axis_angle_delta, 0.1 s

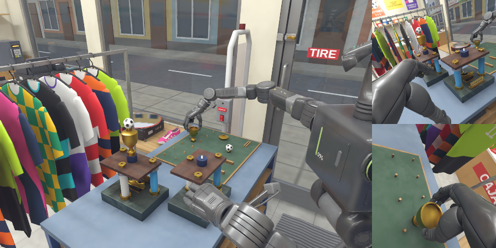R 479 -631 992, 0 0 -100, 98 21 0, 53, tips 15 10 125, 24 78 126, 7 77 125, -10 40 65, -21 39 59. L 475 172 1138, -10 -56 -82, -64 67 -38, 96, tips 15 12 123, 21 -106 124, 4 -106 125, -13 -107 122, -28 -104 102. Base. Camera 563 691 1606, -3 -91 -40, -100 3 0

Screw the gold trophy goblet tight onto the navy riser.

right position: 0.0 0.6 1.6; rotation: 0.13 0.12 0.98 0.5; gripper: 3.6; thumb: 0.1 2.2 -0.3; index: -0.1 -0.9 -0.2; middle: -0.1 -1.1 -0.3; ring: 0.0 0.0 -0.2; little: 0.0 0.0 -0.3
left position: 0.0 0.0 0.0
base: 0.0 0.0 0.0
